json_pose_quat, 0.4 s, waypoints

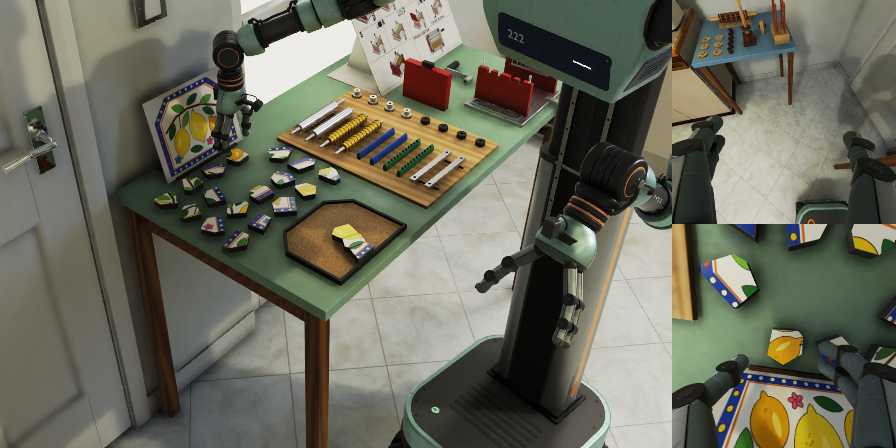R 312 -690 57, 0 1 -100, 93 37 0, 77, tips 0 -48 145, 12 46 146, -12 46 147. L 471 248 299, 71 1 -70, -6 -100 -8, 126, tips 0 75 145, 12 -74 147, -12 -74 147. Base. Camera 1242 688 1130, -53 -57 -63, -75 67 2
{"right": {"position": [0.312, -0.690, 0.057], "rotation": [0.001, -0.563, -0.826, -0.003], "gripper": 0.077, "thumb": [0.000, -0.048, 0.145], "index": [0.012, 0.046, 0.146], "middle": [-0.012, 0.046, 0.147]}, "left": {"position": [0.471, 0.248, 0.299], "rotation": [0.023, -0.921, 0.044, -0.385], "gripper": 0.126, "thumb": [0.000, 0.075, 0.145], "index": [0.012, -0.074, 0.147], "middle": [-0.012, -0.074, 0.147]}, "base": [0.000, 0.000, 0.000]}

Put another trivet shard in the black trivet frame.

{"right": {"position": [0.312, -0.692, 0.055], "rotation": [0.000, -0.563, -0.826, 0.000], "gripper": 0.078, "index": [0.012, 0.047, 0.146]}, "left": {"position": [0.470, 0.249, 0.299], "rotation": [0.022, -0.921, 0.044, -0.386]}, "base": [0.000, -0.001, 0.000]}
